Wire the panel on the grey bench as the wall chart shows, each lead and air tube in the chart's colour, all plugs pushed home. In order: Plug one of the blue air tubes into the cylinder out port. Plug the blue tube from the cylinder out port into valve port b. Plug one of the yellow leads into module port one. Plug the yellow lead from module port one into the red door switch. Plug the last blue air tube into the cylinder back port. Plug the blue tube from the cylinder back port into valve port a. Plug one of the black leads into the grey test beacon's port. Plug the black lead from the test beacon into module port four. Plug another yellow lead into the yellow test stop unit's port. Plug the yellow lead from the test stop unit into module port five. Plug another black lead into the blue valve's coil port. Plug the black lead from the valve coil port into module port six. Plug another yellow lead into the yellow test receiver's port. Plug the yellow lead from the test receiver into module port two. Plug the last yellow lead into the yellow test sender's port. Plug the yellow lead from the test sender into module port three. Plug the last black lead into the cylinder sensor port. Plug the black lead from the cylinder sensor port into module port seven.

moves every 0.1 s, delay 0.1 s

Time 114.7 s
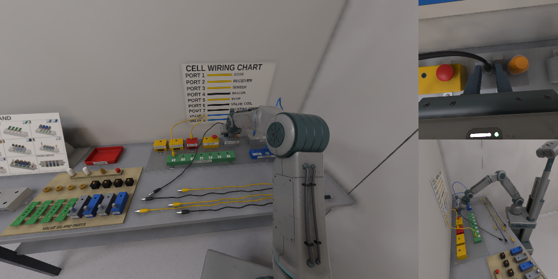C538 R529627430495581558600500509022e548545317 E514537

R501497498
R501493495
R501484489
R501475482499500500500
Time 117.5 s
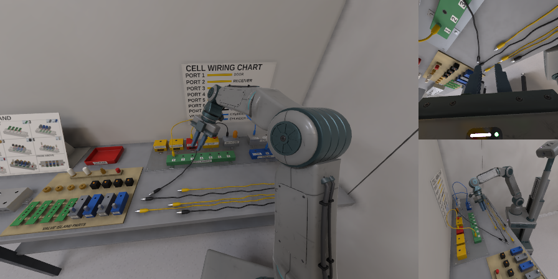C538 R484600367457585471576517437022e542535303 E514537

R459533481486508507500
R459532481486508506500
R459532480486508506500
R460532480486508507500
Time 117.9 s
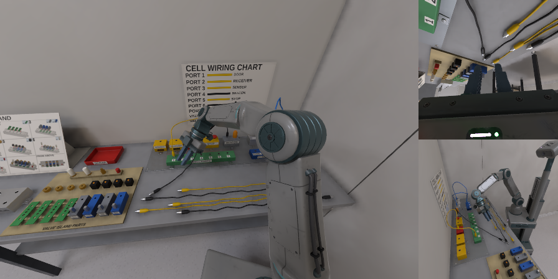C538 R467614359446574460567509427022e539539309 E514537

R465531483487508507500
R472529487490506506500e498517520
R481525491493504504500e500515518
R490519495496503503500
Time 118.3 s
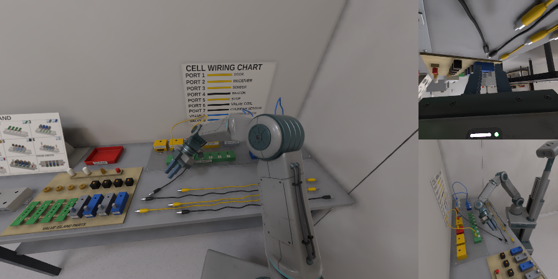C538 R453626352436562454559501420022e537545317 E514537

R496511498498502502500
R499505500
R500501500
hold
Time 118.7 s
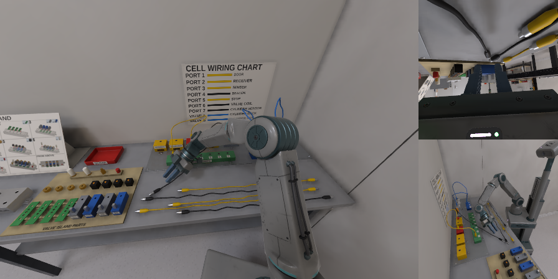C538 R451631351434559453558500418022e537549321 E514537

hold
hold
R494503496500499500500
R487506491500498500500
R479510485500497500500
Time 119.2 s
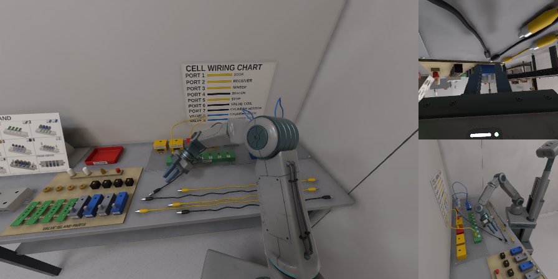C538 R451631351434559453558500418022e537549321 E514537

R475512482500497500500
R477514483500497500500
R483516488
R491514494500499500500
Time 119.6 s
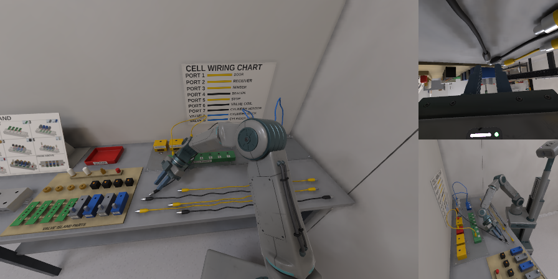C538 R441636344436559450561500421022e532552323 E514537

R497512498
R500509500
R500506500
hold
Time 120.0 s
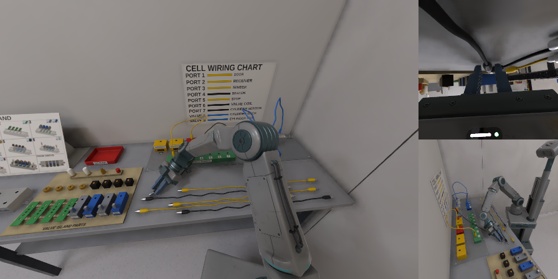C538 R439641343437559450562500422022e530554325 E514537

hold
R500501500500500500478
hold
hold
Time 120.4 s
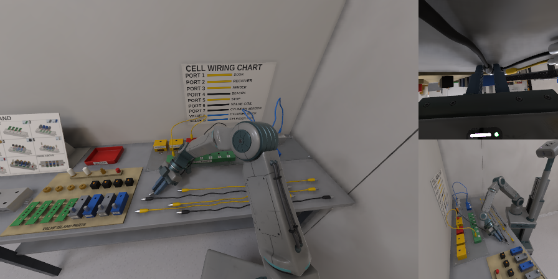C538 R439642343437559450562500422013e529555325 E514537

hold
R500500500
R500496500
R501490500502499499500
R503481501504498498500
R506476503507496496500
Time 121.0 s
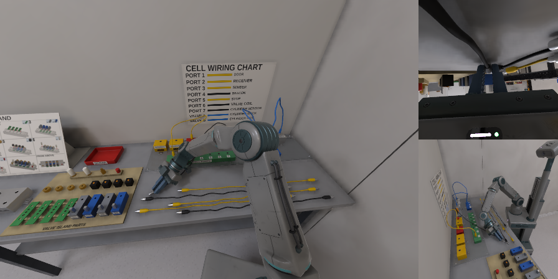C538 R439640343437560450562500422013e530554324 E514537

R512475507511494495500
R516475511514493494500
R521476513515492493500
R523479514516492493500
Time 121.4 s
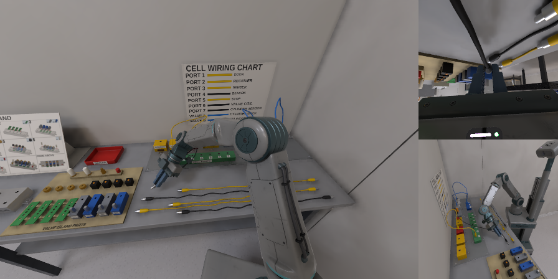C538 R443630345445570455568507427013e529546316 E514537

R525480516516491493500
R525480516516491493500
R525480516516492493500
R525480516516492493500
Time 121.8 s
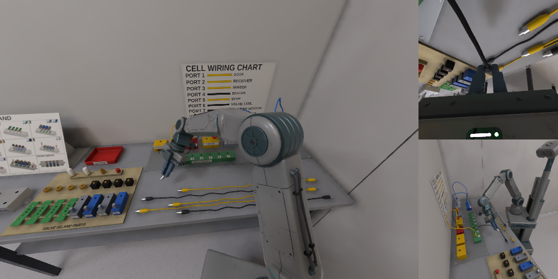C538 R453622352457584466578515439013e530540308 E514537

R526481516516491493500
R526483517516491493500
R527484517516492493500
R528485517516492493500
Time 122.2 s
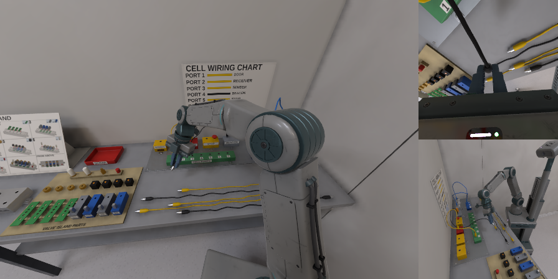C538 R464614358469593482586520453013e532535300 E514537

R528485517516492493500
R528485518516492493500
R527484518516492493500
R527484518516491493500
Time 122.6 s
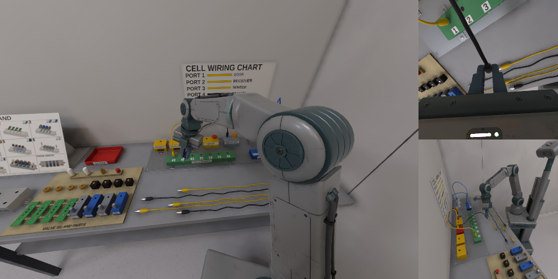C538 R475608366479598501592520468013e534531293 E514537

R527485517517491493500
R526488517517492493500
R521493518516492493500
R516501520516492492500
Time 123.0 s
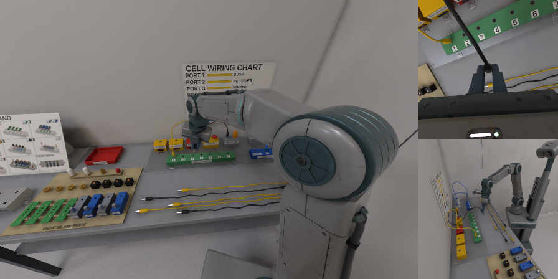C538 R486602373487597522597517484013e537527285 E514537

R510511522516492492500
R504518522516492493500
R500524523515492494500
R498527523515493494500
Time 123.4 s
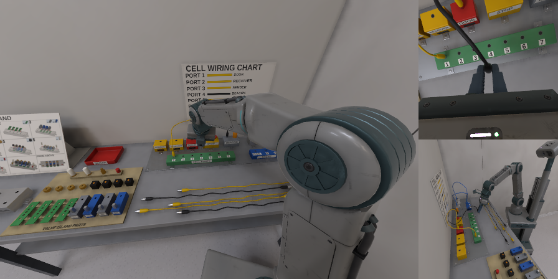C538 R491605382494590542600508498013e537527284 E514537

R497530523512494496500
R496532523509495497500
R498530521506498499500
R498526516503499500500
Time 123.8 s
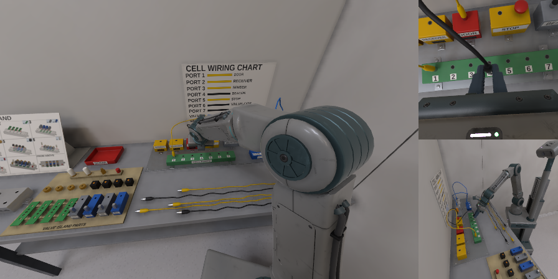C538 R490617391495583556600501508013e533530290 E514537

R499518509
R500512505
R500505501
hold
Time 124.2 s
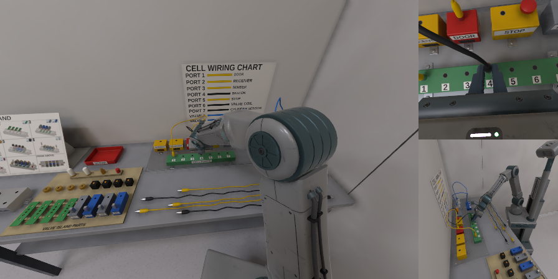C538 R489625396494581558600500509013e530533296 E514537

hold
hold
R500502499501500499500
R500504499502500499500
R499506499502500499500
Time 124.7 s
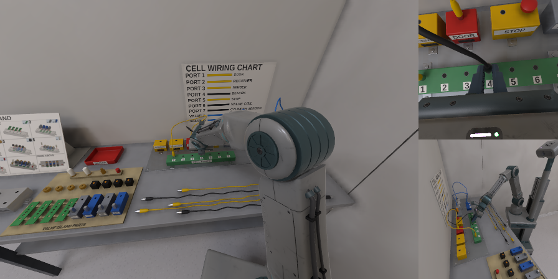C538 R490626396495581559600500509013e529533296 E514537

R500506500
R500506500
R501506500
R501506500
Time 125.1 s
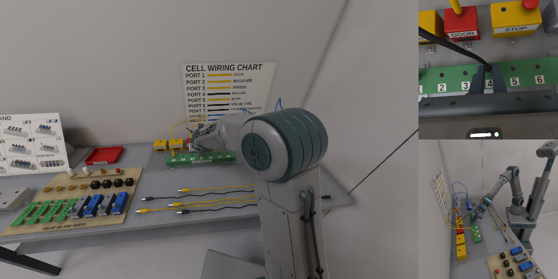C538 R489629396495580560600499509013e527533296 E514537

R500506500
R500507500
R500508500
R500509500
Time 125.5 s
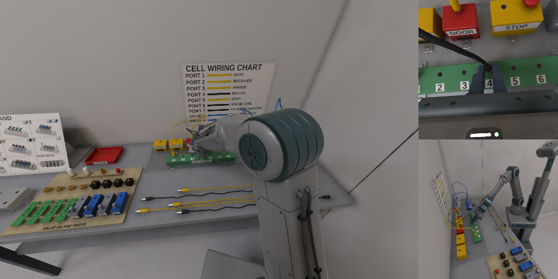C538 R489630396495579560600499509013e526534296 E514537

R501511500
R501513501
R501514501
R501513500
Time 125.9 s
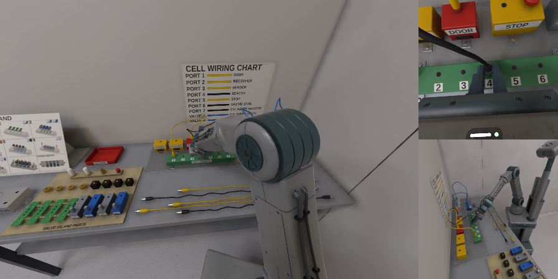C538 R489632396495579561600499509013e525534297 E514537

R501515500
R501518500
R500501501498500500500
hold
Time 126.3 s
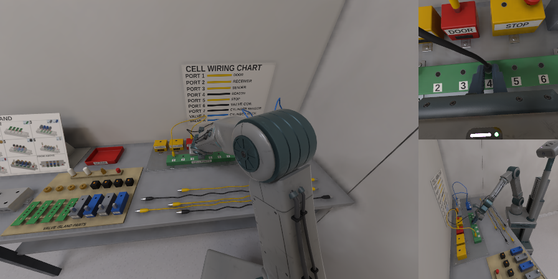C537 R489632396495578562600499509013e524534297 E514537

hold
hold
R500501501500500499500
hold
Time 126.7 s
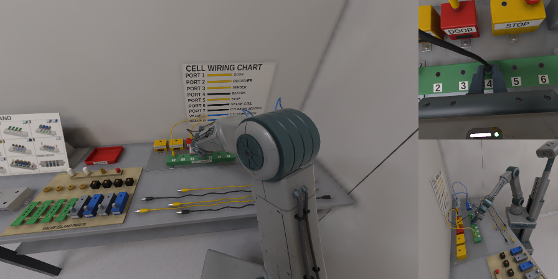C538 R489632396495579561600500509013e526534297 E514537

R500501500499500499500
R501499500
hold
hold
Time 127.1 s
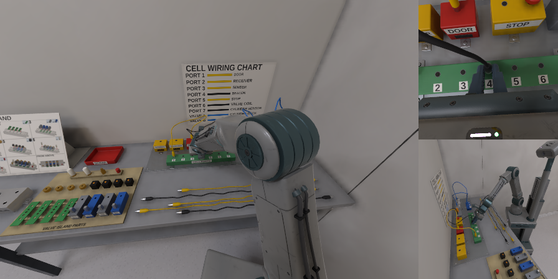C538 R489632396495580560600499509013e526534297 E514537

R501498500500501500510
hold
hold
hold
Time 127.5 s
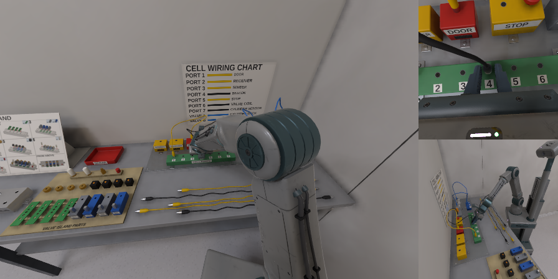C538 R490631396496580560600499509023e526534297 E514537

hold
R500496496
R500491492
R501482486499500501500
R502476482498501501500
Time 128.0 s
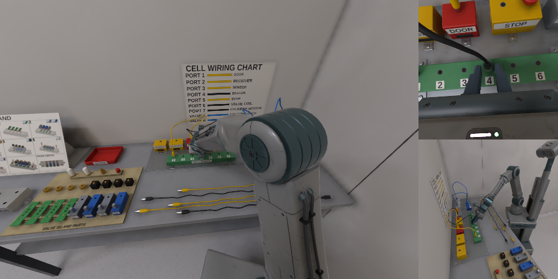C538 R490629394496580560600499509023e527533295 E514537

R502472479496503502500
R501473479494505504500
R502477483491507506500
R502482486489509508500
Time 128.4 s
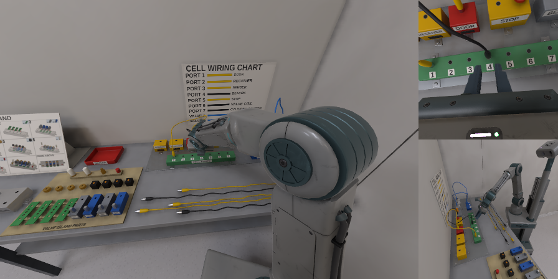C538 R490618385495583555600503503023e532528287 E514537

R501484489489511510500
R501485489489511510500
R501485488488511510500
R500485488488511510500
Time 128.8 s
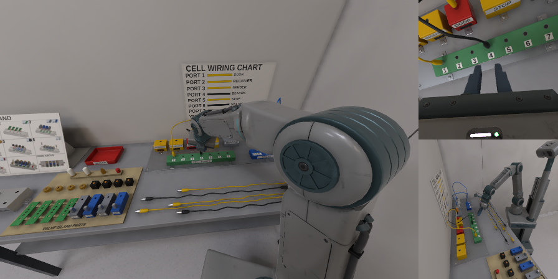C538 R491611380491590542598516487023e536527284 E514537

R500485488488511510500
R501485489488511511500
R500488488488511511500
R500491488488511510500
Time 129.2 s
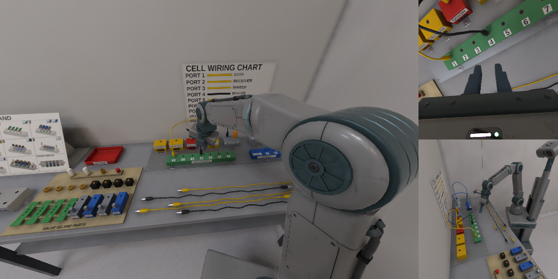C538 R491605376482594529591527468023e538526282 E514537

R498496486488511510500
R498501486488511510500
R497506485488511511500
R497509485488511510500
